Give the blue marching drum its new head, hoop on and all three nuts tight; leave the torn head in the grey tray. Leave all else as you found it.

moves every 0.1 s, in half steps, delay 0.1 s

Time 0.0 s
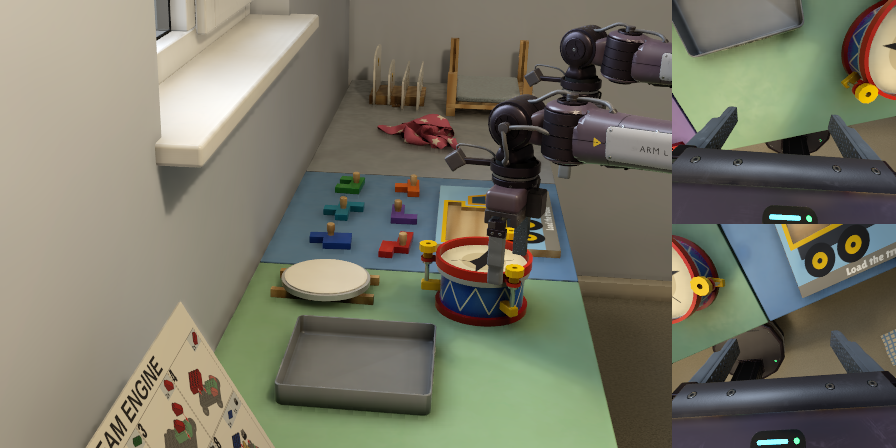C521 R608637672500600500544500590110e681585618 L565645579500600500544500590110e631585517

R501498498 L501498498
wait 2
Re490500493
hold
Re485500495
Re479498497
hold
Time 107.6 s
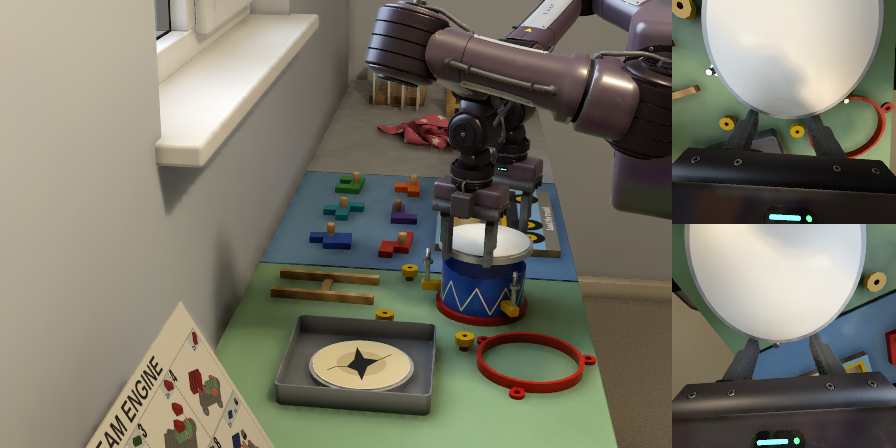C521 R575658649501600501413500549060e614560703 L555658614500600499587499450060e525559555

R498532495 L504530506
R498530495 L503530504
R499522493 L504524504
R499516493 L504518504
R499514493 L504514504
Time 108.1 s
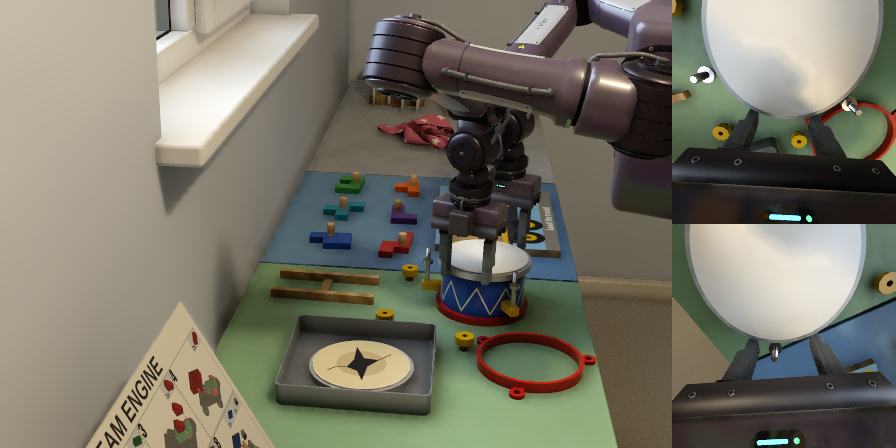C521 R575666650501600501413500549060e612565703 L555666614500600499587499450060e524564557

R499514493 L503512504
L503506504
hold
hold
R501500498 L501500498
R504498504 L497498492
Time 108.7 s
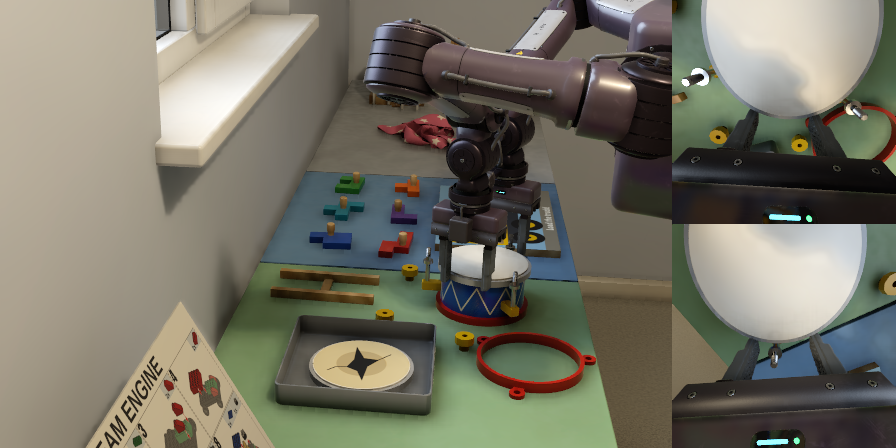C521 R575668650501600501413500549060e612566703 L555668614500600499587499450060e524566557

R506488505 L495488491502500501500
R505474503e512480504 L498474495e500480491
R503456499 L502458496e504468493
R500448500 L500450496500506500500e504466488
R491456505500496500500 L495468484500540500500
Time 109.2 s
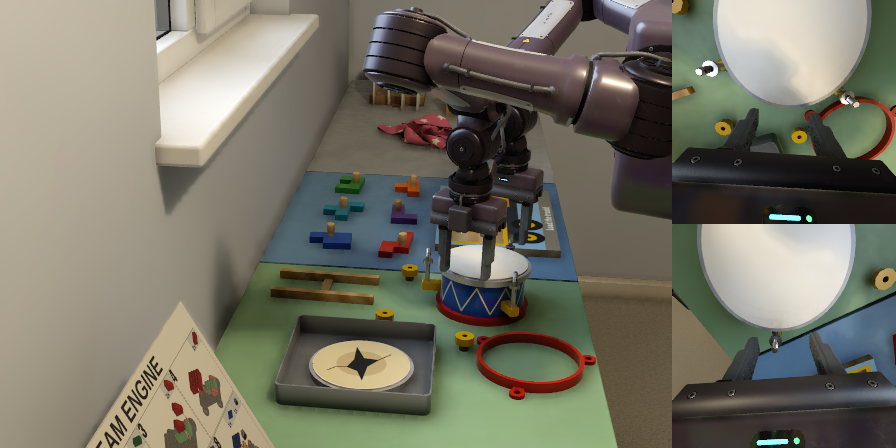C521 R576662651500600500413500549060e615563704 L554662613500600500586500450060e524562554

R480474513500492500500 L487492471500576500500
R455490527500490500500 L485506463500594500500
R438502541500492500500 L484510461500598500500
R429514545500492500500 L483512463500596500500e502480474
R425520548500490500500 L483514463500596500500
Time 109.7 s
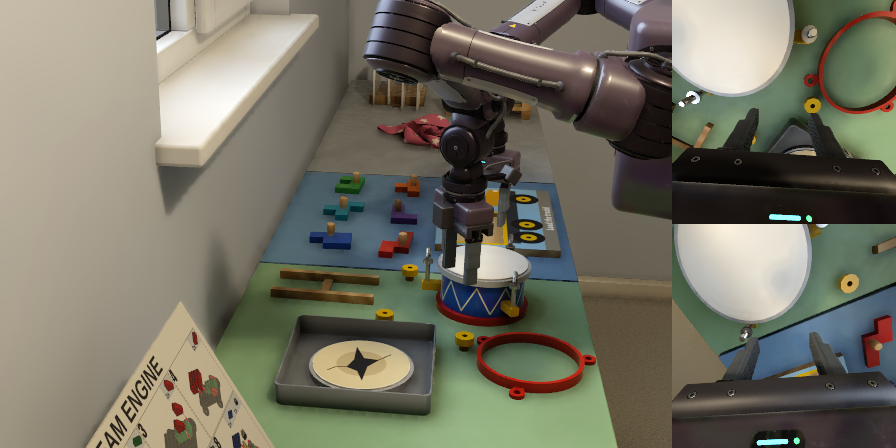C521 R565658658500600500410500543060e615560704 L551661605500600500529500404060e524556547

R424524550500490500500e464506482 L485514463500598500500
R427526549502492501500e460508478 L486516464500596500500
R425526548502492501500e455512473 L486520464500596500500
R427526549502492501500 L485522466500598500500e497508479
R428524547501492503500 L485522468500598500500e487540458
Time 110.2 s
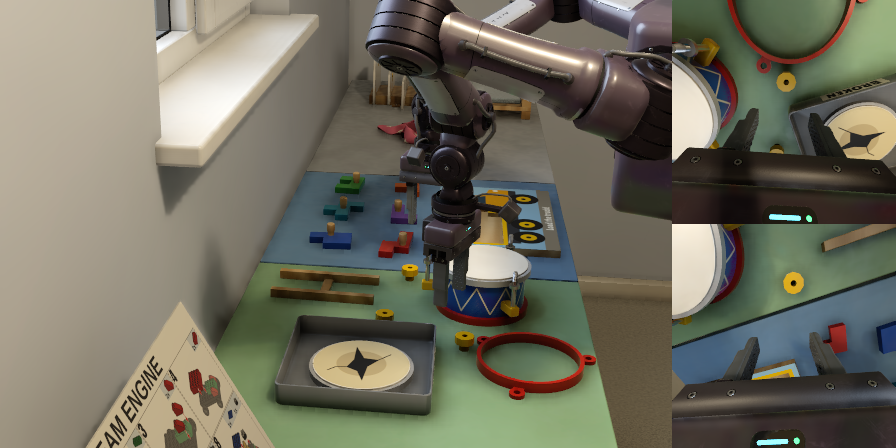C521 R543665672501600500406501535060e606562698 L546666596500600500442500419060e525552541

R434524543499490502500 L485522466500596500500e486554451
R448518532499490502500 L487522467500596500500e492550454
R466510523502492501500 L491518473502590501500e498530468
R483504512 L496510485500558500500
L500502496
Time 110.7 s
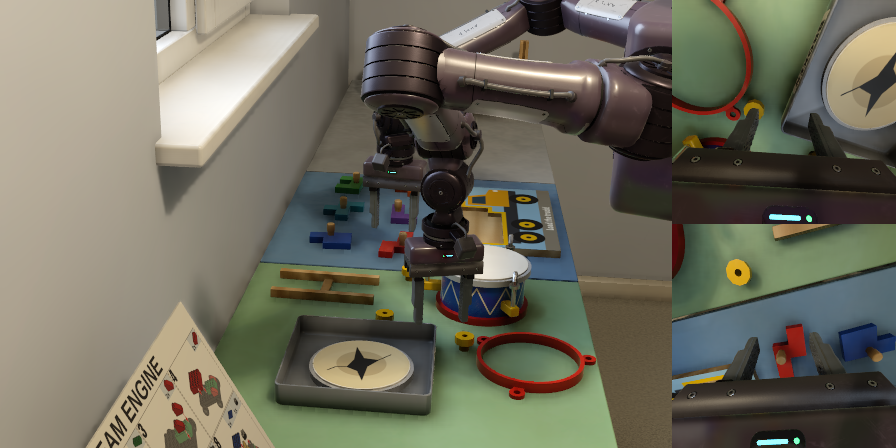C521 R529670681501600500404501527060e596566691 L542672588500600500400500491060e522562529

hold
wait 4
R501498498
hold
hold
hold
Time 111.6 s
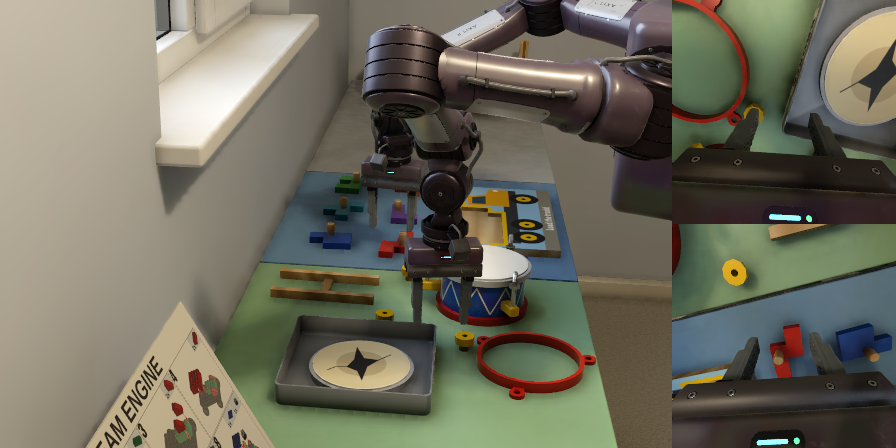C521 R528670681500600500404500528060e595567690 L542672588500600500400500495060e522562529

B496499503
B484495513
B470491523
B464489528
B468491524
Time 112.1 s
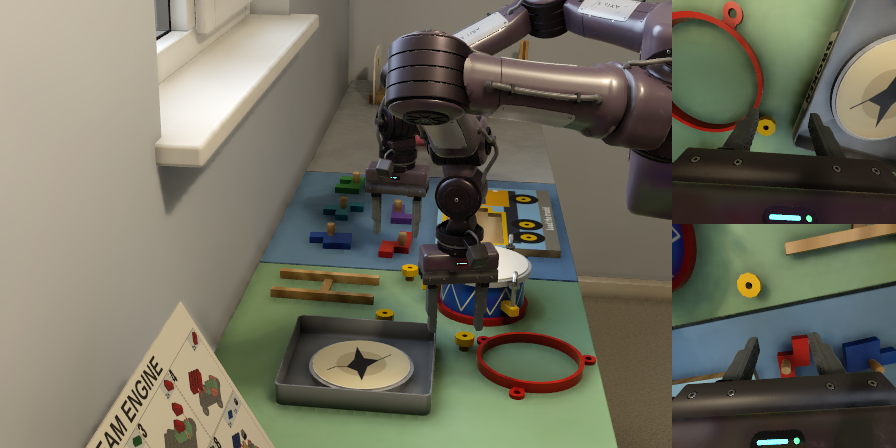C521 R532671674501600500403501523060e598566688 L550672582501600499401501490060e531562524

B482495514
hold
hold
hold
hold
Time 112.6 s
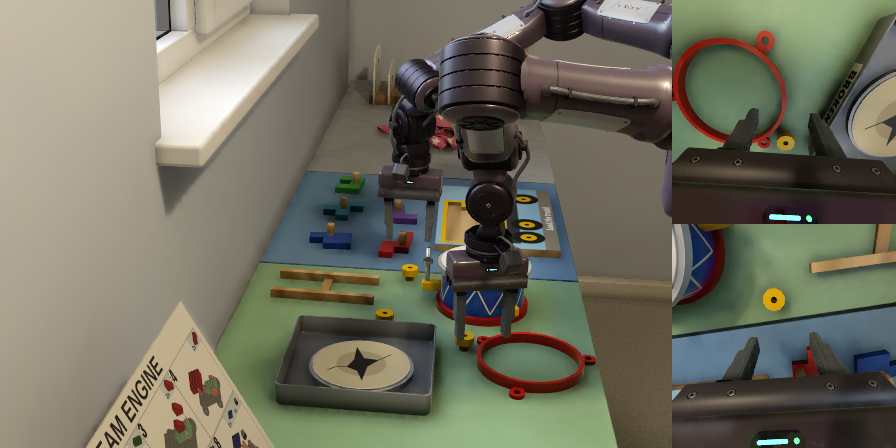C521 R535671670501600500402501519060e601567683 L556673578501600499401501486060e543562518

hold
hold
hold
hold
hold
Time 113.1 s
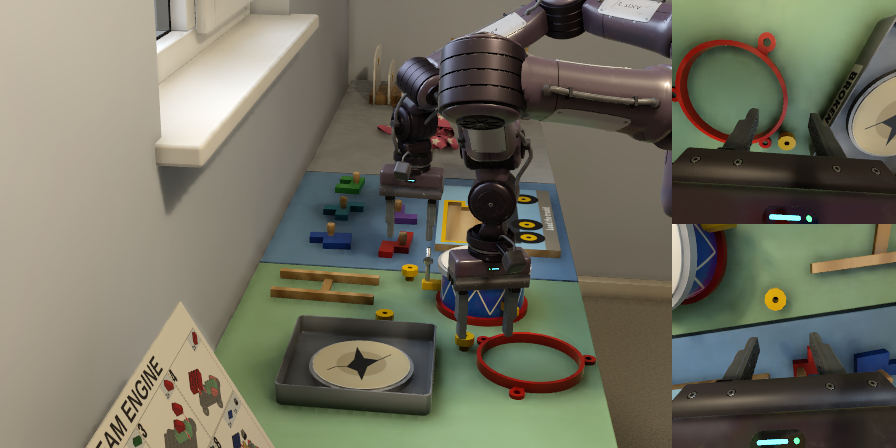C521 R536670669500600500402500519060e601567684 L558672577500600500401500486060e542562517

L500516500e496522498
L500532500e495542502
L501544498500498500500e495546506
L500546500e496534509
L502540501
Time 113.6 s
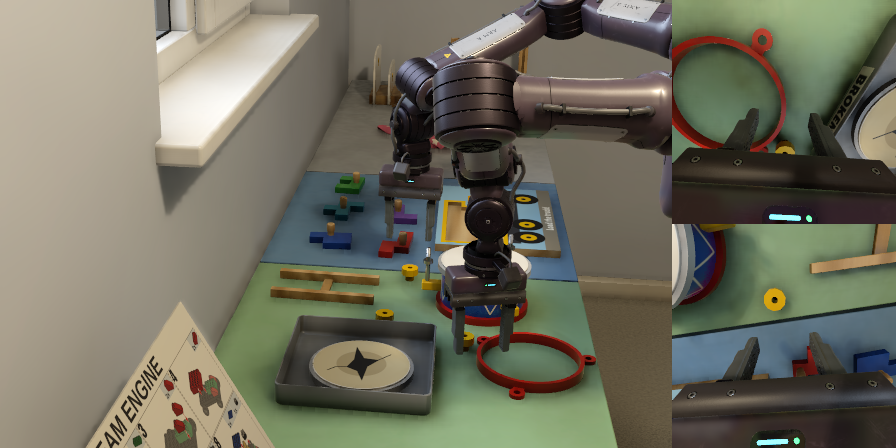C521 R536670669500600500402500519060e601567684 L557680577501600499401501485060e542569518

L502528501
L501514498
hold
L503498499
L502498501
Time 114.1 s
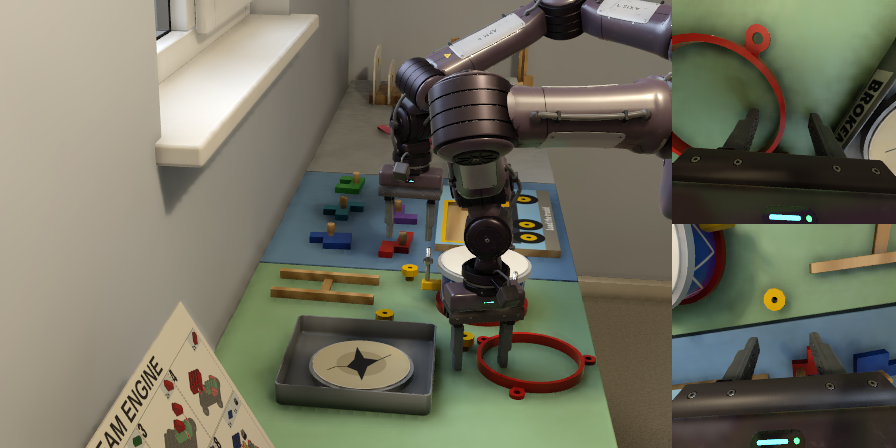C521 R536670669500600500402500519060e601567684 L557685577501600500401500485060e541573519

hold
hold
L502498501
hold
L500498500
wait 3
L503498499500500500460
L503498499500500500460
L502500501500500500460
hold
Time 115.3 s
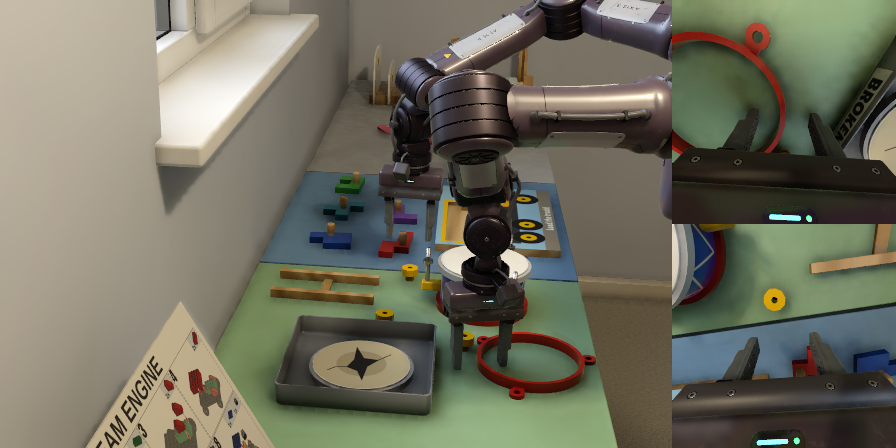C521 R536670669500600500402500519060e601567684 L557685578501600500401501485060e541573519

hold
L501498498500500500460
L501498498500500500464
hold
hold
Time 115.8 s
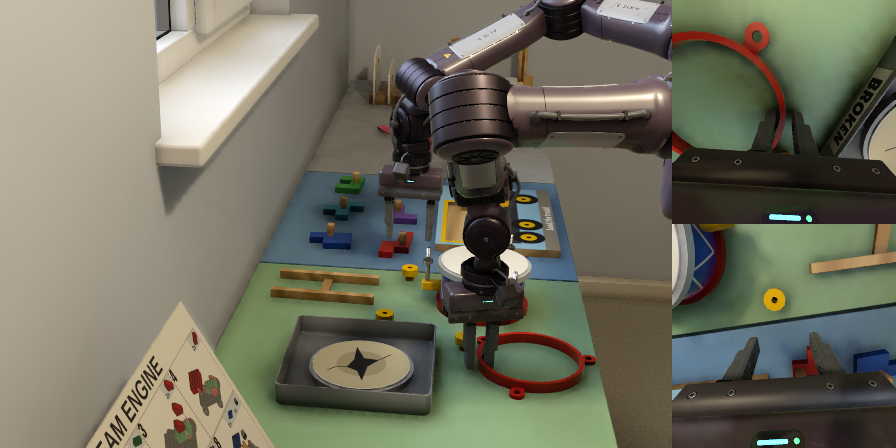C521 R536670669500600500402500519060e601567684 L557685578501600500401501485016e541573519

hold
hold
hold
L503488499
L503472499
L502450501
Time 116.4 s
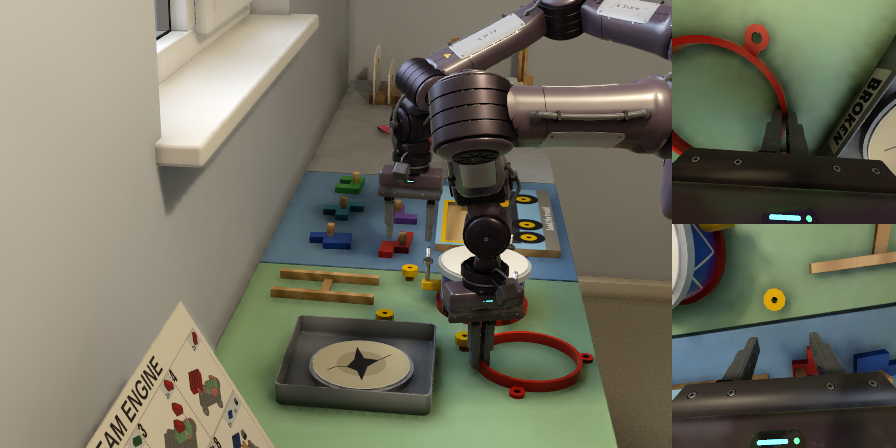C521 R536670669500600500402500519060e601567684 L557684578501600500401501485006e541572519

L502428501
L502412501
L502408501
L502416510500490500500e510454498
L501426530500474500500
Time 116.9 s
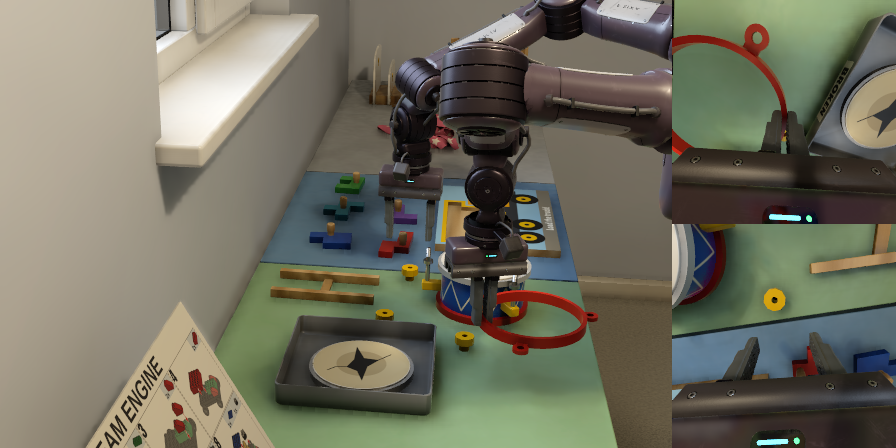C521 R536670669500600500402500519060e601567684 L557665578500600500401500485006e543562514

L499448553500462500500
L494474575498460499500
L494492589500460500500
L495498591500460500500e497494592
L496500589502460501500e507484595
